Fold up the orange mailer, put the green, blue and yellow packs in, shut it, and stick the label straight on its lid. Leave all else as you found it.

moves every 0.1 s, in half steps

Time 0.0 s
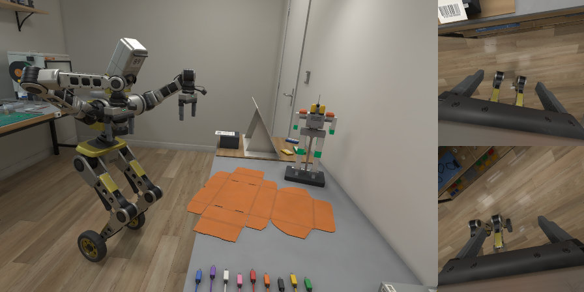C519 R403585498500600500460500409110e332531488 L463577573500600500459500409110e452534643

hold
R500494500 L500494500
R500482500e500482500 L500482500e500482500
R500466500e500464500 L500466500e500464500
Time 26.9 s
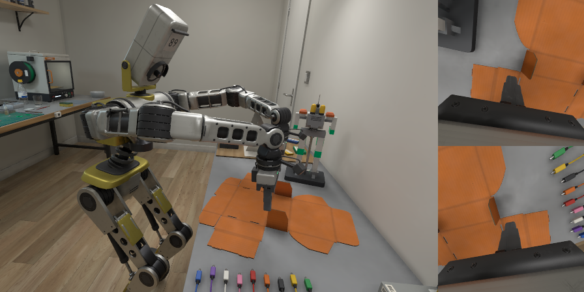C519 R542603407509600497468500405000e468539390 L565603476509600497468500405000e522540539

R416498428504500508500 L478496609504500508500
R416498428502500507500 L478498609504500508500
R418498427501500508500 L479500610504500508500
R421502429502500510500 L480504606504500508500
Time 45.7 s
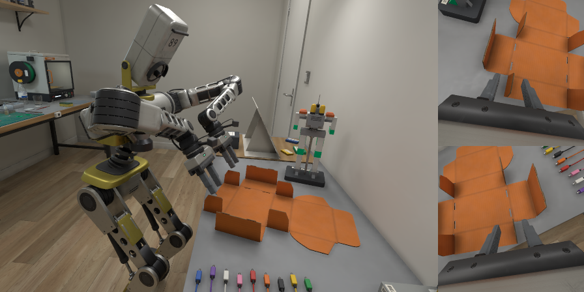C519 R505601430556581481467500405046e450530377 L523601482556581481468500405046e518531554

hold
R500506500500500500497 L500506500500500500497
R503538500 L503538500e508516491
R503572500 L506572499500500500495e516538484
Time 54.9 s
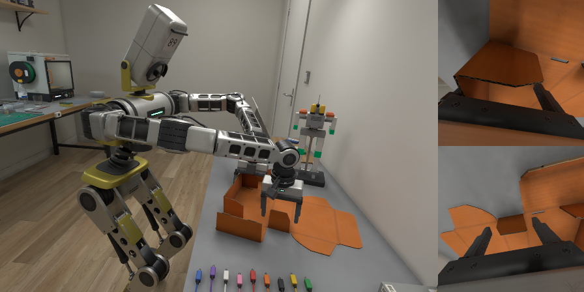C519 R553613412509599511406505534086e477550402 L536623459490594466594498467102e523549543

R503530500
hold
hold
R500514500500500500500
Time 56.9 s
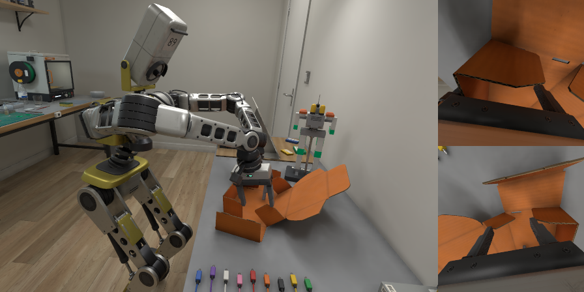C519 R536606418523597507408519534078e460534384 L536623459490593466594498467103e523549543

R456518518518498551500
R464530512510498532500
R472540506504498517495
R480542499
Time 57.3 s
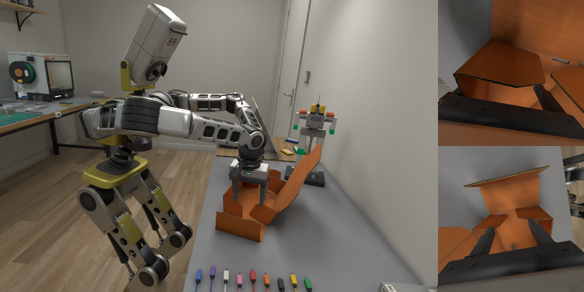C519 R530606421509599512406505534071e462535385 L536623459490593466594498467103e523549543

R490542497502500510487
R494542498
R498538499502502510487
R498540499
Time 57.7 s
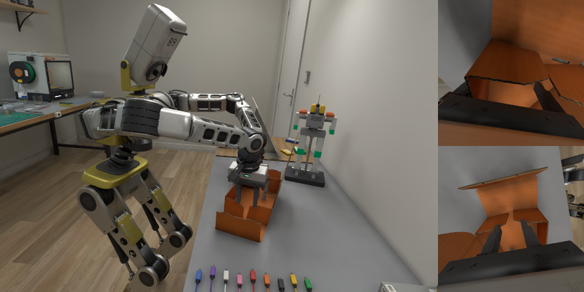C519 R529607421508599513406503534042e462536385 L536623459490594466594498467103e523549543

R500534497501500506488
R500536497501500506500
L496518502505500507507
R501530498 L496490502505502507500
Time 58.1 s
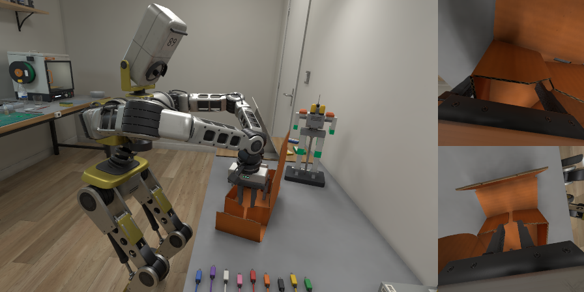C519 R529608421507599513406502534027e462537385 L536623459490594466594498467109e523549543

L503454500e497470500
L503412497
L503396500503504500500
L511404506502516494500
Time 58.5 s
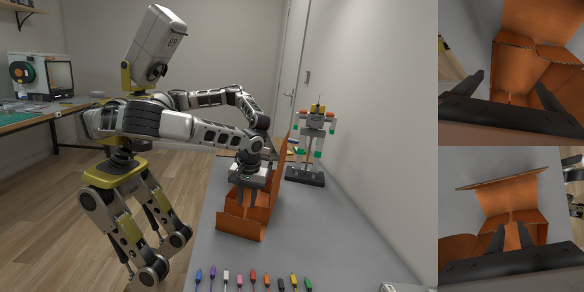C519 R529609421506599513406501535027e462537385 L536604459489594469593499463110e522540544

L517428514505530488500
L525464520508542481500
L531490523508552475500
L534502525507556472500
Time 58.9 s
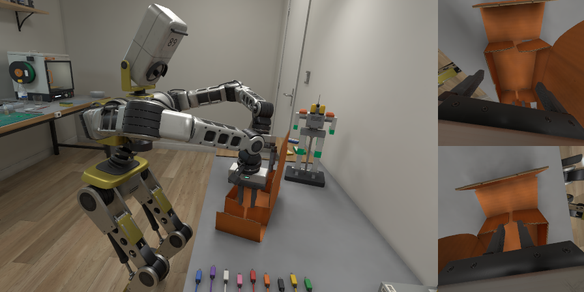C519 R529609421506599513406501535027e462537385 L541596464495597476574488434110e521536545

L534504528507556472500e498490506
L534504525509554474500
L535504524510554472500
L535504524509556471500
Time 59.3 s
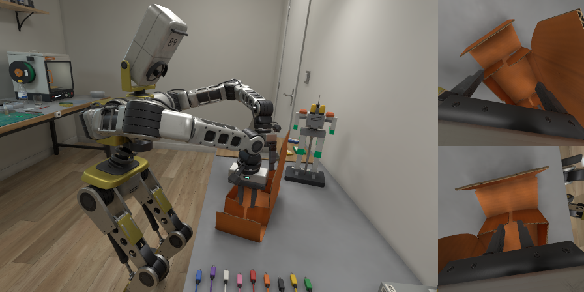C519 R529609421506599513406501535027e462537385 L548596470507598482537480409110e520534547

L534502525507556472500
L534502525509556474500
L535502524509554474500
L535504521507554472500
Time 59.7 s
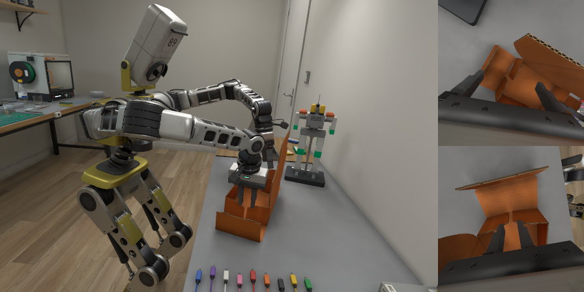C519 R529609421506599513406501535027e462537385 L555596476520596481492483402110e520535552

L532514521507552472500
L526542516507542479500
L518564510506528487500e502520510
L512568505502514494500
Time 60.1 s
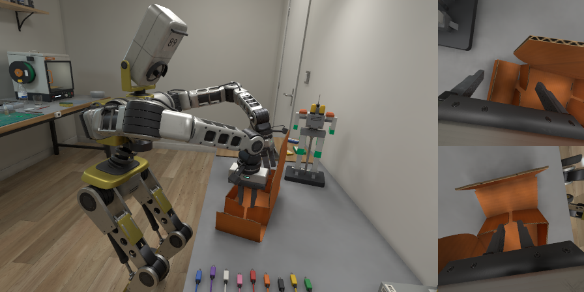C519 R529609421506599513406501535027e462537385 L560605479529593479463490408110e520538557

L506554499
L503532500
hold
hold
hold
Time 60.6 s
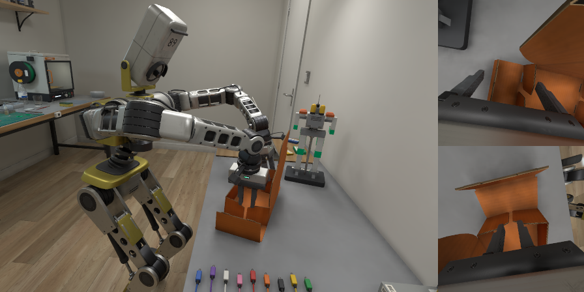C519 R529609421506599513406501535027e462537385 L560611479528593478462490408110e521541556

hold
hold
L504504498
L505506497
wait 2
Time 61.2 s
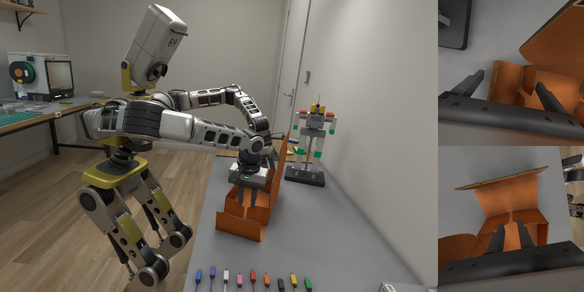C519 R529609421506599513406501535027e462537385 L560611479528593478462490408110e521541556

L503508497
L505536494500502500500
L508564491
L506556492502502501500
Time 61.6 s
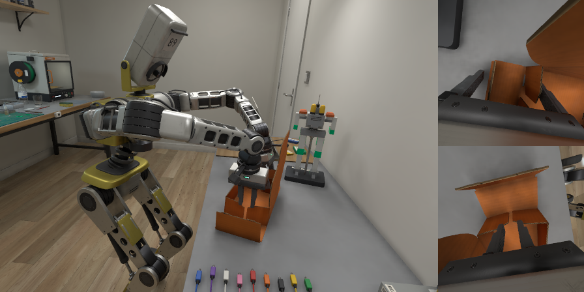C519 R529609421506599513406501535027e462537385 L561620478528593478461490408110e522545554

L500532490
L497514485
L494504482
L497492487
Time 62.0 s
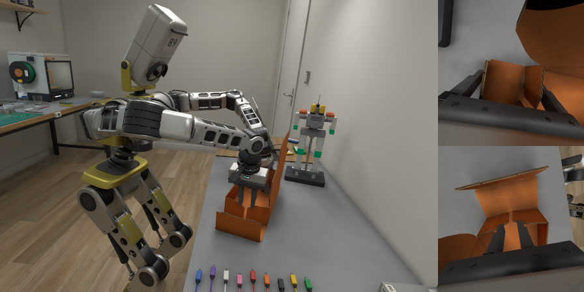C519 R529609421506599513406501535027e462537385 L560622476528594479461491408110e522547551

L497482487
L496472486
L496466483497502500500
L494464479
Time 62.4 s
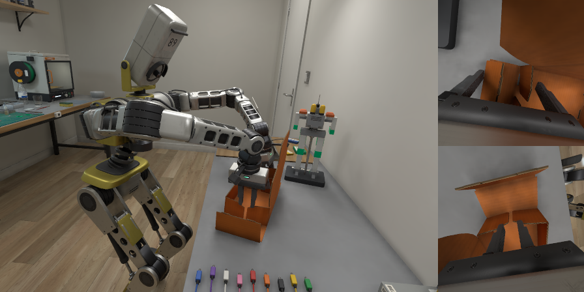C519 R529609421506599513406501535027e462537385 L560615474529593479461491408110e522544551

L494468479
L501488498492504504500
L508516522485506506500
L509540523485506506500
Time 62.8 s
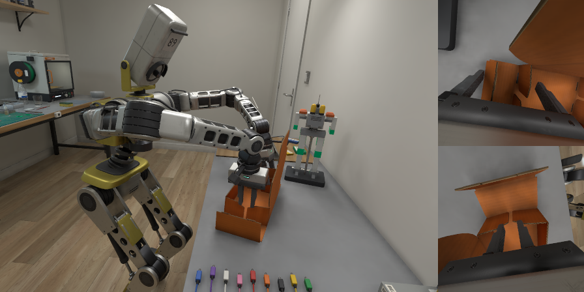C519 R529609421506599513406501535027e462537385 L560614476526592472459484410110e521544555

L504550508491504505500
L499536492
L497510485497500500500e502500491
L498478483490502500500e498488506
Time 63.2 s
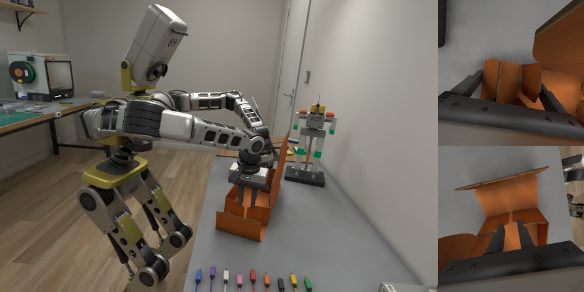C519 R529609421506599513406501535027e462537385 L559619476524592468458480411110e521548557

L497454482483508499500
L492444478478510498500
L489444473475510495500
L484448469475510495500
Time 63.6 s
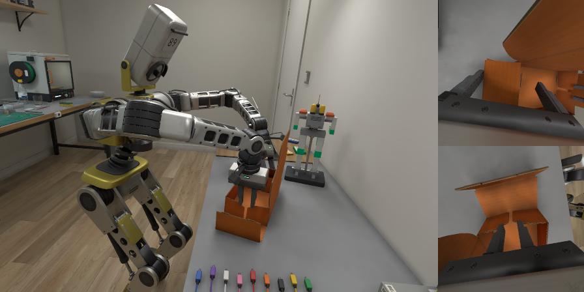C519 R529609421506599513406501535027e462537385 L557607471524584452452467418110e520546563

L482454465475512495500
L478470464477512494500
L476484467479510491500
L480494468487506494500
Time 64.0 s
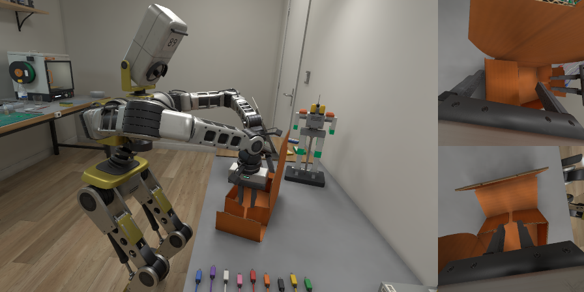C519 R529609421506599513406501535027e462537385 L553601465525575438445459428110e519547566

L489502470
L495506481
R500528497 L501504493
hold
hold
